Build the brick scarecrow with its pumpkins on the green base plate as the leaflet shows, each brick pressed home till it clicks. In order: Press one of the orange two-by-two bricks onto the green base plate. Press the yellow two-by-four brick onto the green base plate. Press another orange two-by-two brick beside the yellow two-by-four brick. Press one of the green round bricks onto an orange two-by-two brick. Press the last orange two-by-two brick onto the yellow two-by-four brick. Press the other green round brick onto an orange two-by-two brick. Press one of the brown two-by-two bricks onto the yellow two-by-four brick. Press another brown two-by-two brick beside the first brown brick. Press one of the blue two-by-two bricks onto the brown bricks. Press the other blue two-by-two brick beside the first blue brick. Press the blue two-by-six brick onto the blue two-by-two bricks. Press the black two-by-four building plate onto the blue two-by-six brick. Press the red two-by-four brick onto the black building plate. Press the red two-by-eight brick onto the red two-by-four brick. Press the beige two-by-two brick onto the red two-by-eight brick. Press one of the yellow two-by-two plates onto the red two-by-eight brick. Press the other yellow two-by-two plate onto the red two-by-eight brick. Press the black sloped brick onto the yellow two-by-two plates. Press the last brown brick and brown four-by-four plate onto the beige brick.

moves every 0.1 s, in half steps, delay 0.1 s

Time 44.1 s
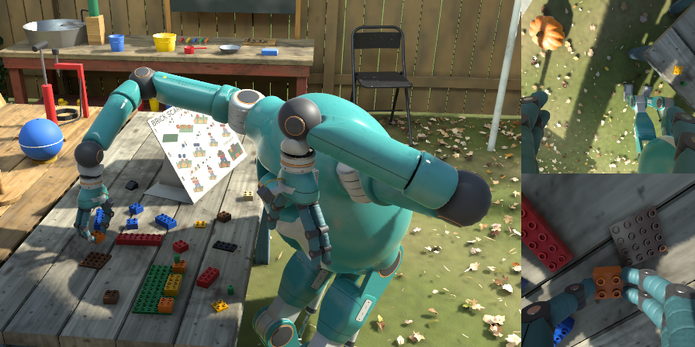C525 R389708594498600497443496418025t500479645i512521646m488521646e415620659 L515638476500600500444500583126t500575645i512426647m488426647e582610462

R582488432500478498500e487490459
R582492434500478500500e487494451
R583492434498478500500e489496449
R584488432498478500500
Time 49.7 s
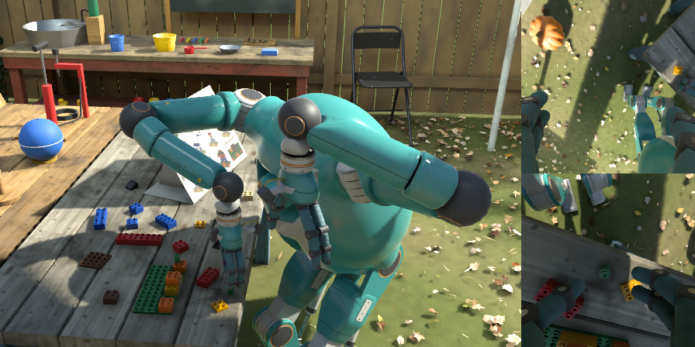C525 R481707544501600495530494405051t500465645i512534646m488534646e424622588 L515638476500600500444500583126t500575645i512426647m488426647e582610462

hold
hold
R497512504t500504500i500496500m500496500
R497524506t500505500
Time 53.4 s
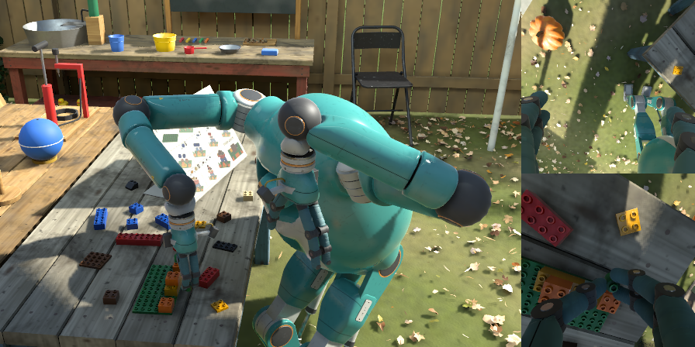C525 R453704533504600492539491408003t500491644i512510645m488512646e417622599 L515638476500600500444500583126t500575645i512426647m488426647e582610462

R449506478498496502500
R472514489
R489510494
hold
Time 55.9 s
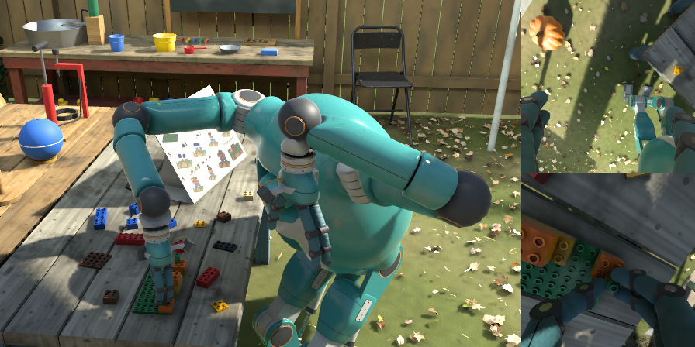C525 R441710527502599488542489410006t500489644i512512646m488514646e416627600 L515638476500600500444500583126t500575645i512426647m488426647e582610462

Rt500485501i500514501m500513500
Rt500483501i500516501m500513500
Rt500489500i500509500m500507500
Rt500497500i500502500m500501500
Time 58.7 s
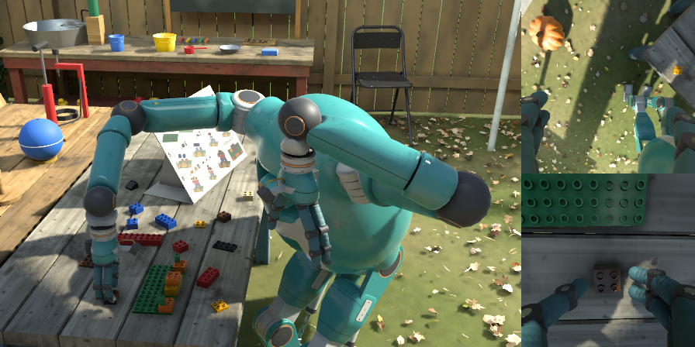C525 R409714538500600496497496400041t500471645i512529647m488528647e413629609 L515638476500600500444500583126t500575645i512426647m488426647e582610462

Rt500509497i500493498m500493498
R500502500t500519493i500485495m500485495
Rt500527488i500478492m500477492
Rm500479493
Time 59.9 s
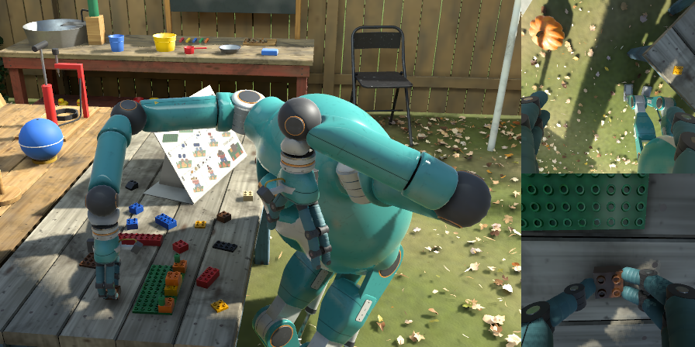C525 R411711538500600496496496400025t500479644i512522646m488522646e413628610 L515638476500600500444500583126t500575645i512426647m488426647e582610462

R573482514500504502500
R567496512
R551504510500502500500
R529512506
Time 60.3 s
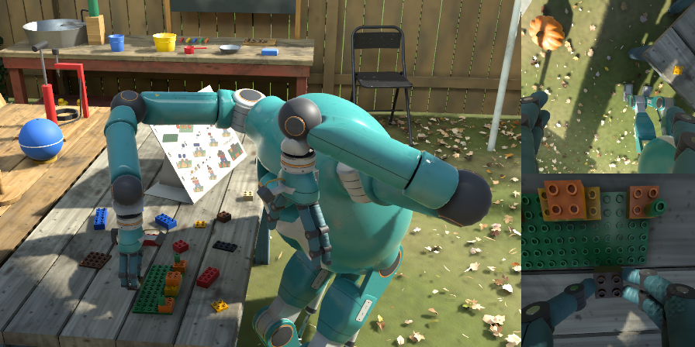C525 R426707541499600496494496400025t500479644i512522646m488522646e413623611 L515638476500600500444500583126t500575645i512426647m488426647e582610462

R512514502
R504510499500500498500
hold
R500500500
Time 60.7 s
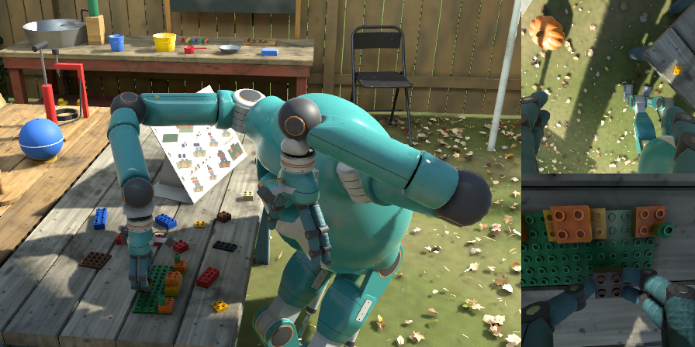C525 R429709541499600496493496400025t500479644i512522646m488522646e413624611 L515638476500600500444500583126t500575645i512426647m488426647e582610462

hold
R500504500
R500514500
R500520500
R500516500
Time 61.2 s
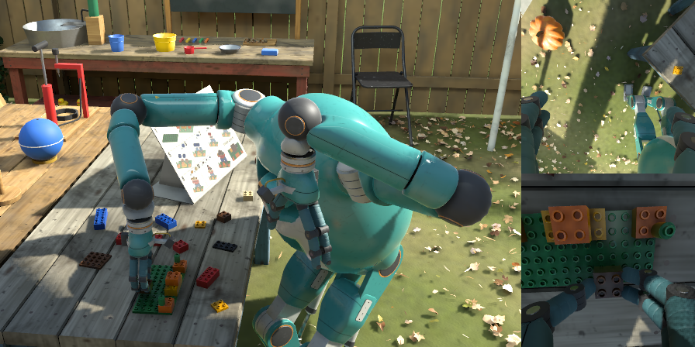C525 R429711541499600496493496400025t500479644i512522646m488522646e413625611 L515638476500600500444500583126t500575645i512426647m488426647e582610462

R500512500e501500496
R498512500
R500516500
R500522500
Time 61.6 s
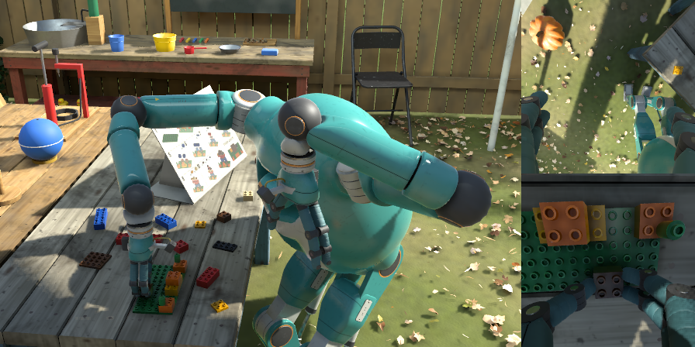C525 R429713541499600496493496400025t500479644i512522646m488522646e413625610 L515638476500600500444500583126t500575645i512426647m488426647e582610462

R498522500
R500520500
hold
hold
R500508500t500515495i500488497m500488497
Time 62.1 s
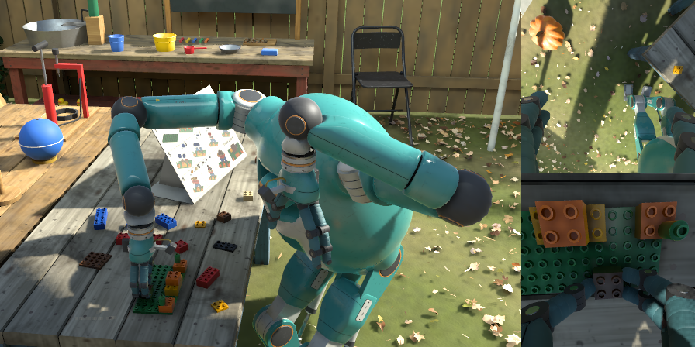C525 R429714541499600495493495400025t500479644i512521645m488521646e413626610 L515638477499600500444500583126t500575645i512426647m488426647e582610462

R500500500t500503500i500498500m500498500
R500500500t500499500i500501500m500501500
Rt500498500i500502500m500502500
Rt500497500i500503500m500503500
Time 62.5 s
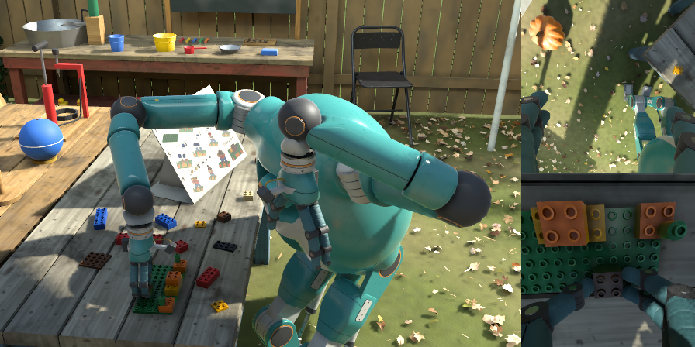C525 R429714541499600496493496400029t500477645i512523646m488523646e413626610 L515638476500600500444500583126t500575645i512426647m488426647e582610462

Rt500494500i500506500m500507500
Rt500489500i500510500m500511500
hold
hold
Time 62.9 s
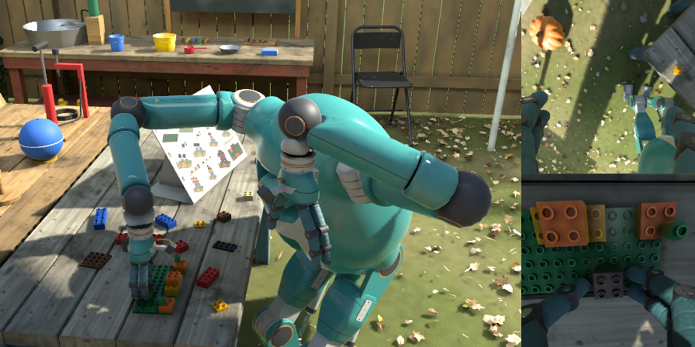C525 R429714541499600496493496400045t500468645i512530646m488531646e413626610 L515638476500600500444500583126t500575645i512426647m488426647e582610462

Rt500497501i500503501
R500496500 L499502504t500494500i500506500m500506500
R500484500 L494508513t500488500i500512500m500512500
R495470505 L487516528500502500500t500489500i500512500m500512500
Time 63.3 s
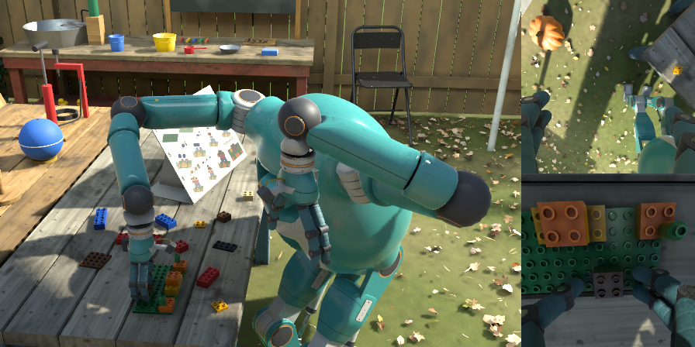C525 R429713541499600496493496400054t500464646i512535647m488535646e413626610 L515638477500600500444500583124t500571646i512430647m488430647e582610462

R481458523 L479526547t500490500i500511500m500511500
R467454545 L472536564500502500500t500493500i500511500m500511500
R450460562e491470572 L465546579500504500500t500494500i500511500m500511500
R441468576502500500500e495470580 L461550588500504500500t500495500i500511500m500511500
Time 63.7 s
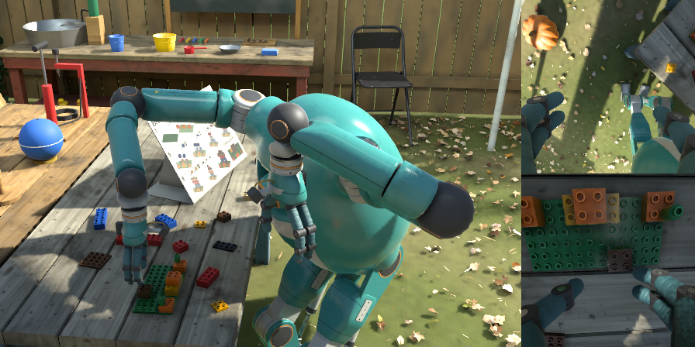C525 R424704548499600496494496400054t500464646i512535647m488535646e412621617 L510645488500600500445500584096t500559646i512445647m488445647e575614459

R436474582 L458552592500504500500t500494500i500504500m500504500
R434474581 L458550592500504500500t500493500i500504500m500504500e393514494
R437484586502500498500 L460556592502504498500t500492500i500503500m500503500e389518504
R436474584502500500500e510488575 L461548590502504500500t500499500i500505500m500505500
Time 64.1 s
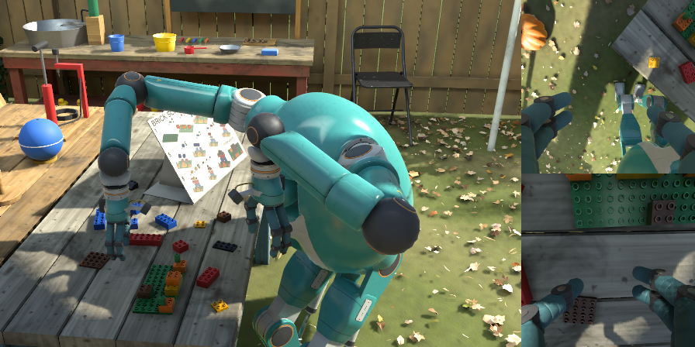C525 R410699566499600497493497400054t500464646i512535647m488535646e411617635 L501657508500600499448501585082t500551646i512452647m488452647e553620456

R436476584e515484572 L461548590500504500500t500503500i500501500m500501500
R434476581502500500500e518486568 L462548586500504500500t500497500i500501500m500501500
R436480584e517494560 L465546579500504500500t500495500i500504500m500504500
R436476584e518494554 L471538566t500484499i500512499m500512499
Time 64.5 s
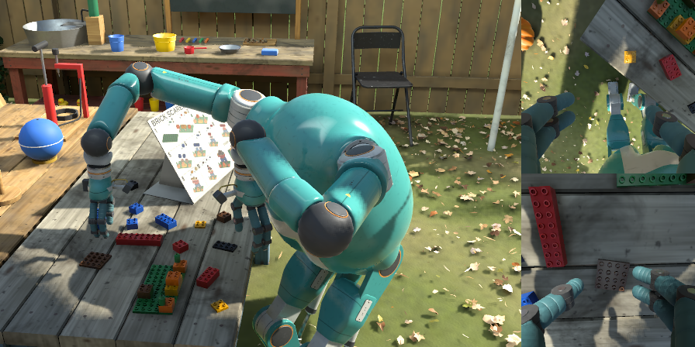C525 R396694584500600497493497400054t500464646i512535647m488535646e414614652 L492667527501600498451502587077t500549646i512455647m488455647e527624461

R436476582502500500500 L479526547502502500500t500500499i500500499m500500499
R436478582 L489516528502502500500t500502500i500496500m500496500
R436476582502500500500 L496506511t500505500
R438478580 L498502502
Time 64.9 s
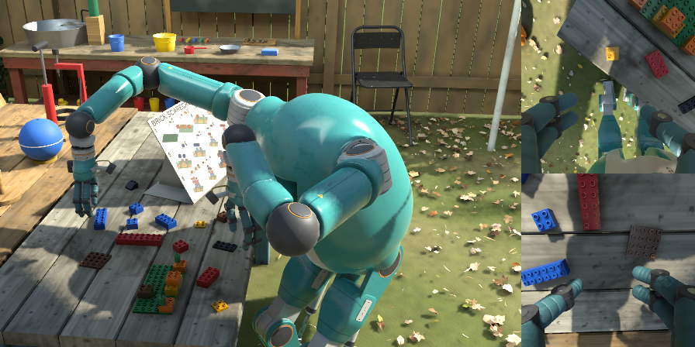C525 R380688604500600498493498400054t500464646i512535647m488535646e419613666 L488672536501600499452502588072t500546646i512457647m488457647e513628467

R446480571502500500500
R454484559 Li500499500m500499500
R466488540502500500500
R479492527
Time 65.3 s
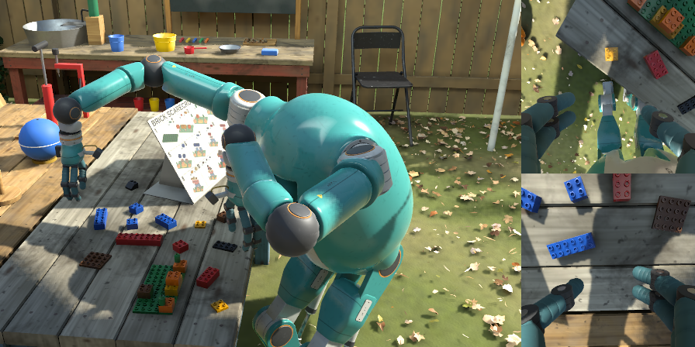C525 R371685616500600499493499400054t500464646i512535647m488535646e421614669 L488672536501600499452501588073t500546646i512456647m488456647e513628467

hold
R497500504
hold
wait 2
B499498497
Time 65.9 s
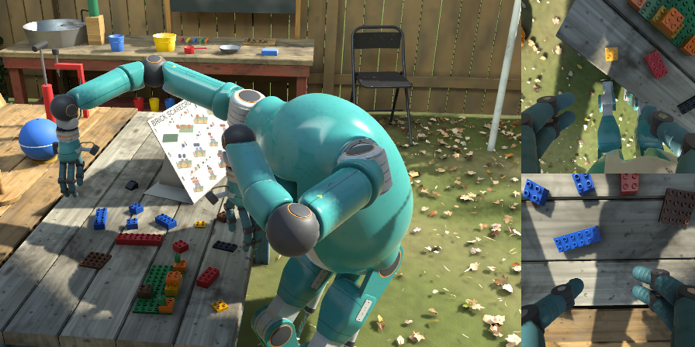C525 R369684618500600500493500400054t500464646i512535647m488535646e421614670 L488672536501600499452501588073t500546646i512455647m488455647e513628467

B497494491
B496490486
B495486481
L500500502 B493482477
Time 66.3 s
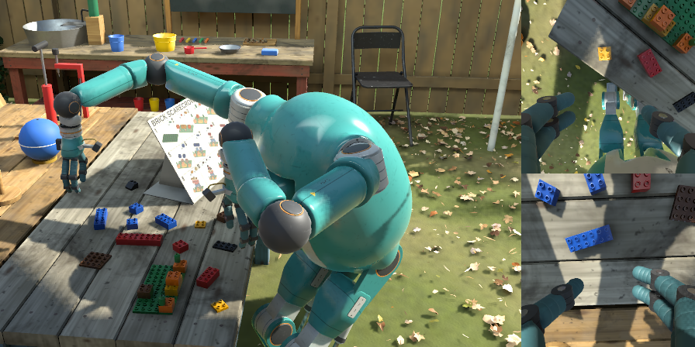C525 R369684627500600500490500400054t500464646i512535647m488535646e422614675 L486672541500600499454501589074t500546646i512455647m488455647e510628470

B492479472
B491477468
B489474464
B488471460
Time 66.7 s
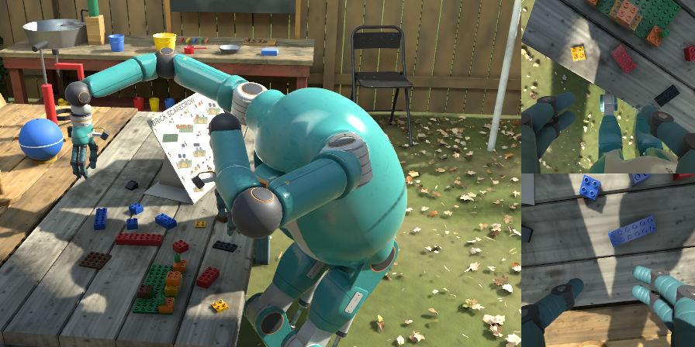C525 R370684652500600500482500402054t500464646i512535647m488535646e427614694 L479672556500600499463501593074t500546646i512455647m488455647e497628482

B487468456
B486467454
B485465452
B485464450
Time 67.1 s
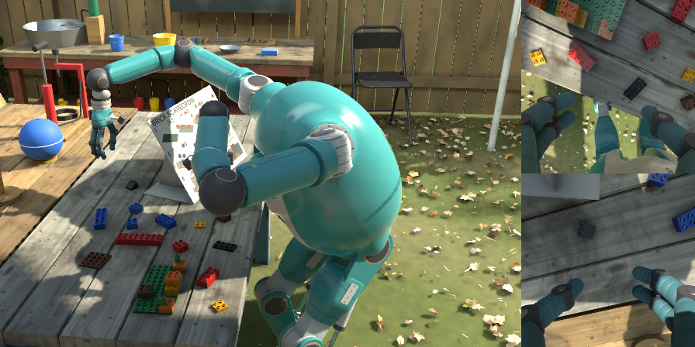C525 R376684689500600500469500405054t500464646i512535647m488535646e438614722 L471672579500600499475501597074t500546646i512455647m488455647e481628503

B485463449
B484463448
B484462447
B484462447
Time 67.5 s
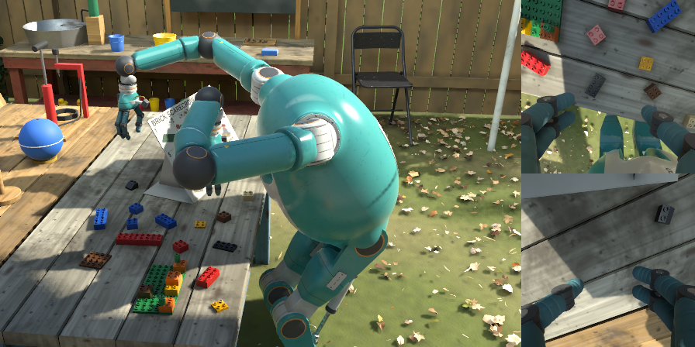C525 R390684731500600500454500411054t500464646i512535647m488535646e456614753 L466672608500600499491501600074t500546646i512455647m488455647e464628531

B484463449
B485464450
B486465452
B486467454
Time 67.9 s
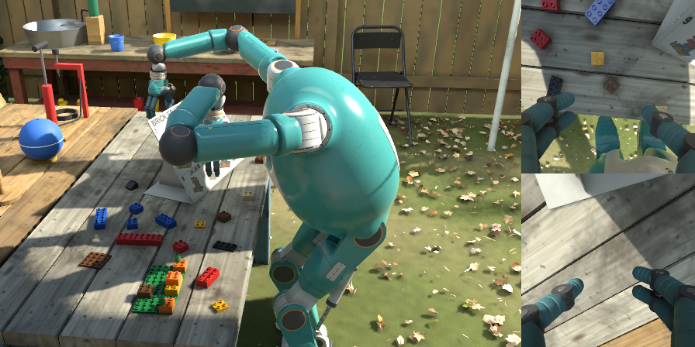C525 R412684774500600500440500420054t500464646i512535647m488535646e485614788 L467672640500600499508501600074t500546646i512455647m488455647e450628569

B487469457
B488471460
B489473463
B490476467
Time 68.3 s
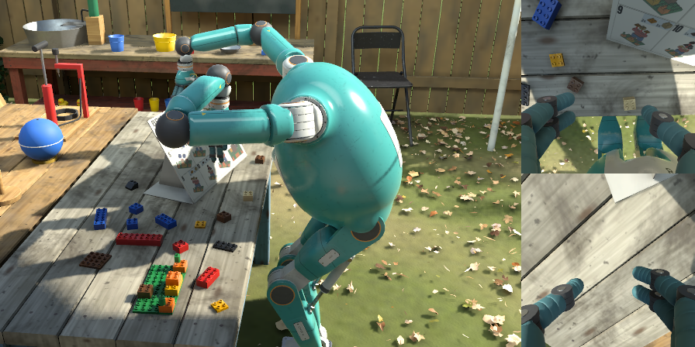C525 R431684799499600500431500428054t500464646i512535647m488535646e501614804 L470672660500600499519501598074t500546646i512455647m488455647e445628588

B492479472
B494483476
B495486481
B496490486
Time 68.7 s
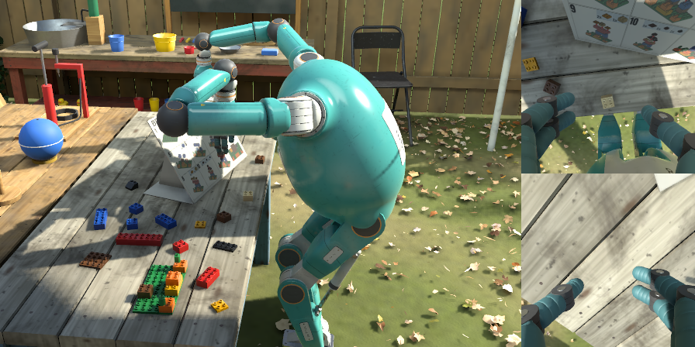C525 R447684818499600500425500434054t500464646i512535647m488535646e521614818 L474672676500600499528501596074t500546646i512455647m488455647e443628609

B497494491
hold
hold
hold
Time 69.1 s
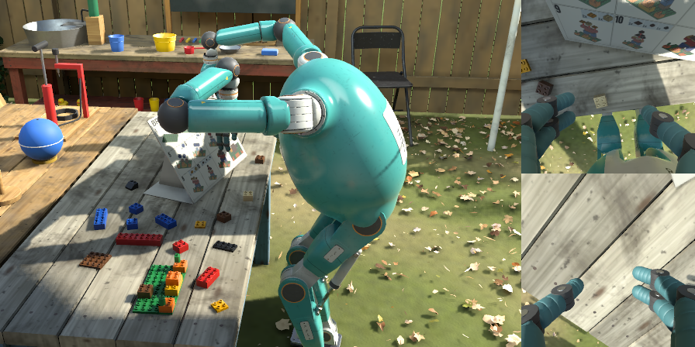C525 R451684821499600500424500435054t500464646i512535647m488535646e524614820 L475672678499600499529501596074t500546646i512455647m488455647e443628613

hold
hold
L504504511
L510512522500502500500
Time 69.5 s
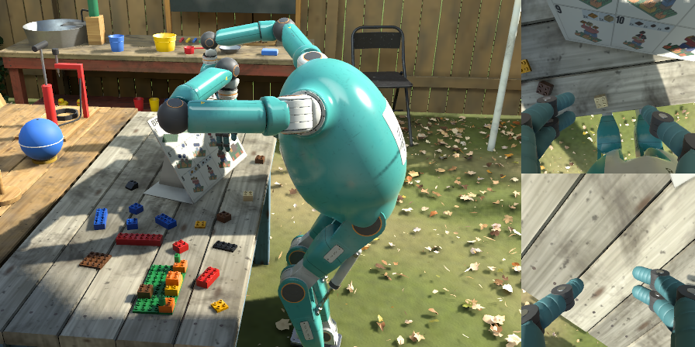C525 R450684821500600500424500435054t500464646i512535647m488535646e524614820 L475672678499600499529501596074t500546646i512455647m488455647e443628612

L517520538
L523526553500502500500
L528532568500504500500
L532538579500504500500
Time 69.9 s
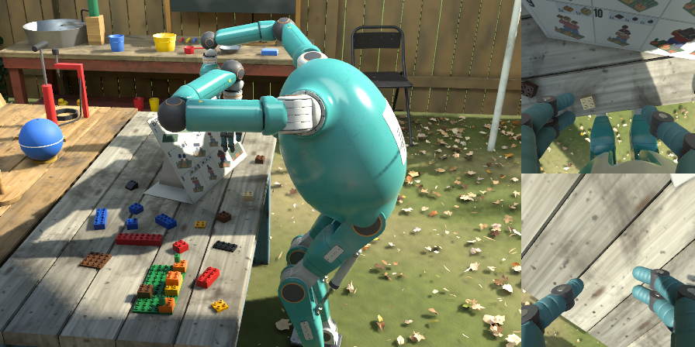C525 R450684821500600500424500435054t500464646i512535647m488535646e524614820 L479677688500600498531502595074t500546646i512455647m488455647e441631623

L535540584500506500500
L535540586500506502500
L535542586500504502500
L537542584500504500500
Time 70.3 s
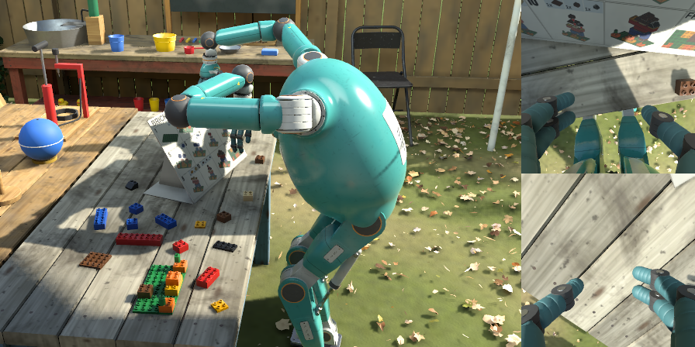C525 R450684821500600500424500435054t500464646i512535647m488535646e524614820 L486686706499600497535503594074t500546646i512455647m488455647e442636644

L537542584500504500500
L535540584502506500500
L535542584502506500500
L534542582500504500500
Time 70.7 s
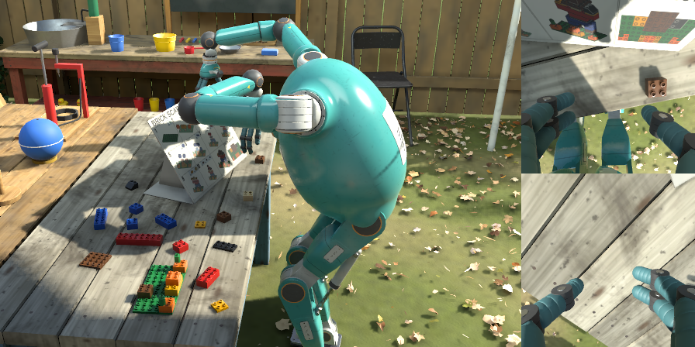C525 R450684821500600500424500435054t500464646i512535647m488535646e524614820 L494695725499600497538503592074t500546646i512455647m488455647e449641664

L530540571500504500500
L522536555502504500500
L514532533
L507526518
